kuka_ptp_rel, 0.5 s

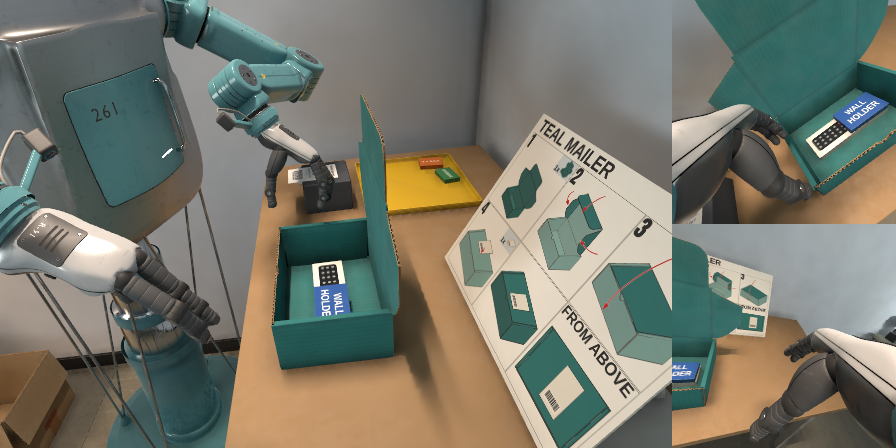R joints -1 62 9 132 54 -66 52, 431 -314 232, 14 36 -92, 98 -17 8, 96, tips 15 -12 123, 21 106 124, 4 106 125. L joints 56 31 -79 130 24 -103 111, 383 73 137, -1 -25 -97, -93 -36 11, 72, tips 15 -3 124, 21 -90 125, 4 -90 125. Torso joints 354. Base. Camera 730 -556 512, -34 78 -52, 93 35 -9

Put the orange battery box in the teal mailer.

R: PTP_REL {A1 -0.01, A2 -0.03, A3 -0.06, A4 -0.09, A5 -0.02, A6 0.07, A7 -0.06}
L: PTP_REL {A1 -4.42, A2 25.79, A3 6.34, A4 -0.06, A5 11.13, A6 25.34, A7 -10.82}
L: GRIP(72.5)
